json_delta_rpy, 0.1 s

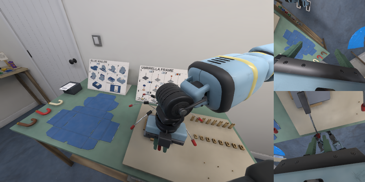R 315 -133 999, -9 4 -99, -48 -88 1, 22. L 371 466 1292, 0 0 -100, 0 100 0, 110. Base. Head -12 36. Camera 186 -19 1358, 79 -17 -59, -21 -98 0

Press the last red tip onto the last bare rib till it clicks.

{"right": {"position": {"x": -0.3, "y": 0.0, "z": -2.6}}}
